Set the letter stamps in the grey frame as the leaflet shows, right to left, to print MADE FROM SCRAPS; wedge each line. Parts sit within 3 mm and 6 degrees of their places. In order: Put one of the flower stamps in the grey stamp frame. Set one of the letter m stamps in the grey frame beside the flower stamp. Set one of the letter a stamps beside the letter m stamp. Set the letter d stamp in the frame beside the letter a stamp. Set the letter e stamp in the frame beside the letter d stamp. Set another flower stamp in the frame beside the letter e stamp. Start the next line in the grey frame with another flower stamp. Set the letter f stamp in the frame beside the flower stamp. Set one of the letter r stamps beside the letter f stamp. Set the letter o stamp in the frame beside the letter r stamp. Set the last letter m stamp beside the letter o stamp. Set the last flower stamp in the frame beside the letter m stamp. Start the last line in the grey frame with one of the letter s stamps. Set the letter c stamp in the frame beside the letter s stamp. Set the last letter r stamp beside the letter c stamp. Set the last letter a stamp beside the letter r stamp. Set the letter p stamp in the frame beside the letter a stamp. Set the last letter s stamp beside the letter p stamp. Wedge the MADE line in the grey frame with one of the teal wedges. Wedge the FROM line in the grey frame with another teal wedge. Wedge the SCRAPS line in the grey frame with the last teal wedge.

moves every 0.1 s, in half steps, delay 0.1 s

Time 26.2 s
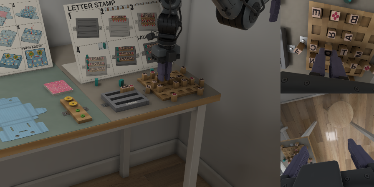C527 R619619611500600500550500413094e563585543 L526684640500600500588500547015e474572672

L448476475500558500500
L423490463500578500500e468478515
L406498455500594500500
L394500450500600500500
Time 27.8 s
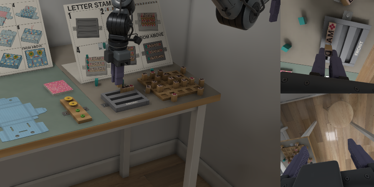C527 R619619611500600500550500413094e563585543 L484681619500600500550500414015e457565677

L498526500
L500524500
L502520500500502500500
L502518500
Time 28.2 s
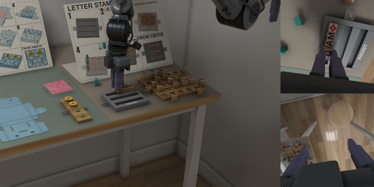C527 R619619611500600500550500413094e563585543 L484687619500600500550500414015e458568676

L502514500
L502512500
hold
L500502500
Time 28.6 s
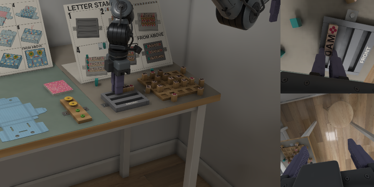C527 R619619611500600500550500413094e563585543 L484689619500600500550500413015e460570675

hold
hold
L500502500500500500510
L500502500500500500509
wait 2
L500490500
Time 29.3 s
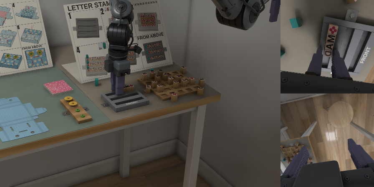C527 R619619611500600500550500413094e563585543 L484690619500600500550500413024e460570675

L500474500
L503466506500492500500
L509470513500482500500
L520480524500464500500
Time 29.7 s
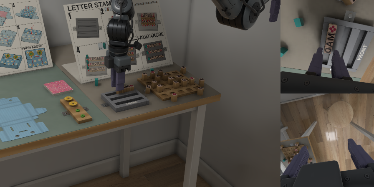C527 R619619611500600500550500413094e563585543 L485685620500600500552500415024e458567676

L533488537500442500500
L543494552500424500500e499486506
L552498565500412500500
L559500572500408500500
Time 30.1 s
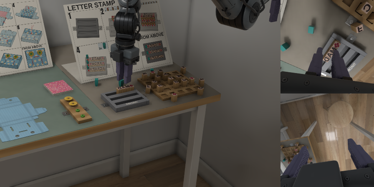C527 R619619611500600500550500413094e563585543 L491682628500600500582500443024e456564677

L559500572500406502500
L556500568500410500500
L549504559500416500500
L534508543500430500500e516506498
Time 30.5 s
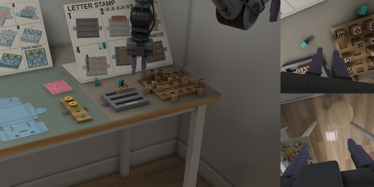C527 R619619611500600500550500413094e563585543 L504682644500600500599500511024e457563678

L525510529500450500500
L514510517500470500500
hold
hold
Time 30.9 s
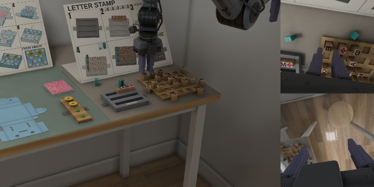C527 R619619611500600500550500413094e563585543 L510684651500600500587500549024e459565677

hold
hold
L500508500
L502516500
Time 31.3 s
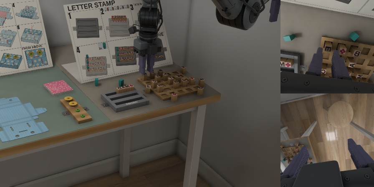C527 R619619611500600500550500413094e563585543 L510684651500600500587500550024e459565677

L502524498
L500526500500500500484
L498516500
hold
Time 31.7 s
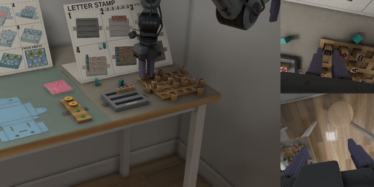C527 R619619611500600500550500413094e563585543 L510689651500600500587500550024e461568676

hold
L500500500
hold
L500498500
L500488500
L500476500
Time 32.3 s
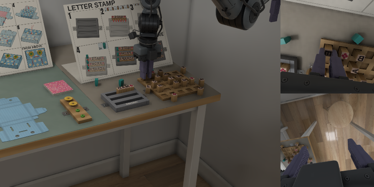C527 R619619611500600500550500413094e563585543 L510689651500600500587500550015e461568676

L498464498500506500500
L493456491500516500500
L478464478500536500500
L464478460500558500500
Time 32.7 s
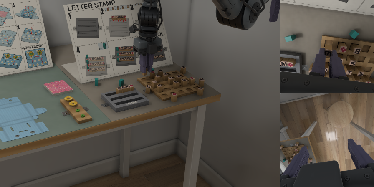C527 R619619611500600500550500413094e563585543 L510682650500600500590500545015e458564677

L446490439500580500500e488490503
L433496423500594500500e490494501
L428500417500600500500
L426502417500600500500
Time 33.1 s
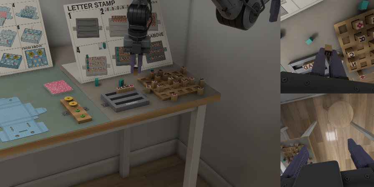C527 R619619611500600500550500413094e563585543 L498678637500600500599500488015e455561678

L435502426500594500500
L446504439500584500500
L462508456498564500500
L475510471498542500500e508508497
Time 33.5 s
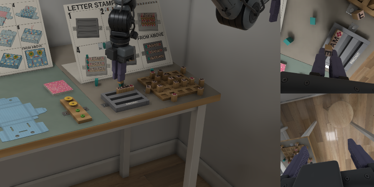C527 R619619611500600500550500413094e563585543 L484679621500600501567500425015e453564677

L489508487500522500500
hold
L498500500
hold
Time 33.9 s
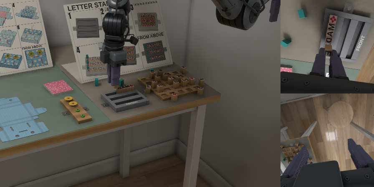C527 R619619611500600500550500413094e563585543 L481680617500600500550500413015e454565677

L500502500
L500512502
L498522502
L498526500
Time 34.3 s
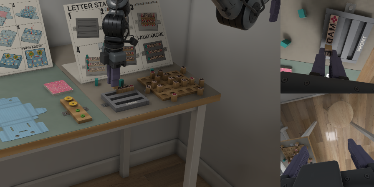C527 R619619611500600500550500413094e563585543 L480682618500600500550500414015e455566676

L502524500
L502520500
L502518500
L502514500
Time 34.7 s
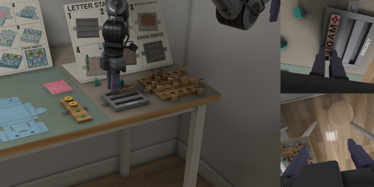C527 R619619611500600500550500413094e563585543 L480687617500600500550500414015e456569675

L502510502
L500506500
hold
hold
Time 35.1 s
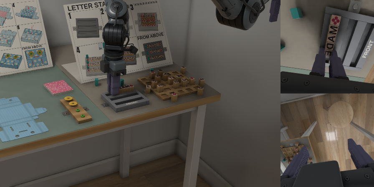C527 R619619611500600500550500413094e563585543 L481689618500600500550500414015e457570674

L500500500500500500510
L500500500500500500509
hold
hold
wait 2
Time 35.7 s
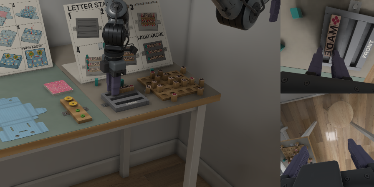C527 R619619611500600500550500413094e563585543 L481689618500600500550500414024e457570674

L500498500
L500484500
L502470500
L514468501500488500500
L530474501500472500500
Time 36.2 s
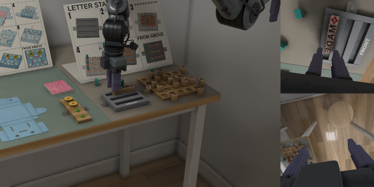C527 R619619611500600500550500413094e563585543 L481685618500600500552500414024e456568675

L554484499500450500500
L576492499500430500500e547520488
L599498499500416502500e564528484
L616500501500406502500e571532477
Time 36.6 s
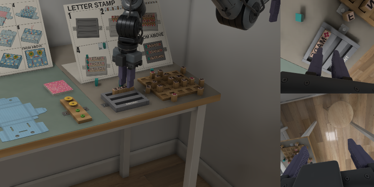C527 R619619611500600500550500413094e563585543 L495682618500600500583500444024e461570675

L623500500500402500500e571534471
L621500499502404500500e569532468
L604502500500410500500e562530466
L589504498500418500500
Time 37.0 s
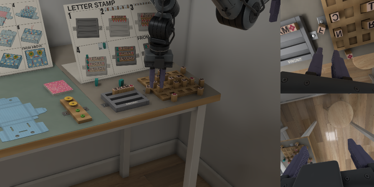C527 R619619611500600500550500413094e563585543 L522682618500600500599500515024e476577669

L562510500500436500500
L540512500500458500500
L518508502500480500500
hold
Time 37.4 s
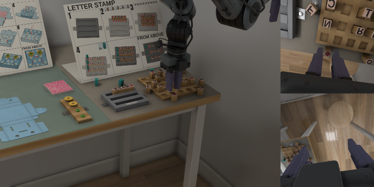C527 R619619611500600500550500413094e563585543 L534684618500600500584500554024e484582663

hold
L498500500
L498502500
L500514500
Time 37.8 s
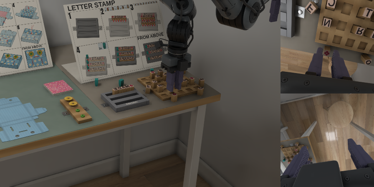C527 R619619611500600500550500413094e563585543 L534684618500600500584500555024e484582663

L500526500
L500530500
L500526502502500500484
L500516500
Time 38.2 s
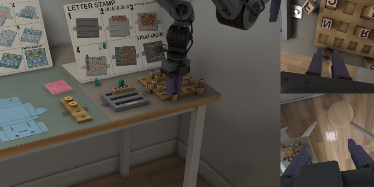C527 R619619611500600500550500413094e563585543 L534690618500600500584500554024e484584661

hold
hold
hold
hold
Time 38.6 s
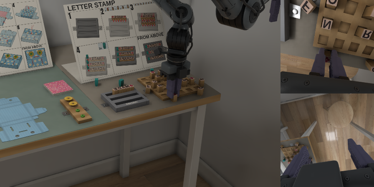C527 R619619611500600500550500413094e563585543 L534691618500600501584500554015e484585660

L500498500
L500486500
L500470500500498500500
L496456500500494500500
L488450499500488500500
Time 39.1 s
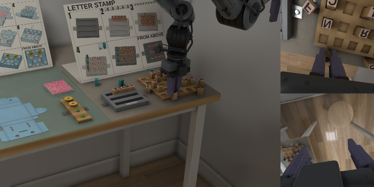C527 R619619611500600500550500413094e563585543 L534687618500600500583500555015e484584661

L468460499500472500500
L448476499500454500500
L420490496500438500500e436496520
L400498497500428500500
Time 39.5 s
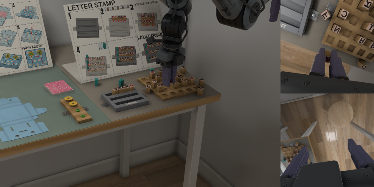C527 R619619611500600500550500413094e563585543 L527679617500600501570499572015e477582665

L390502496498424500500
L388502495498422500500
L388500495500422500500
L392500496500424500500
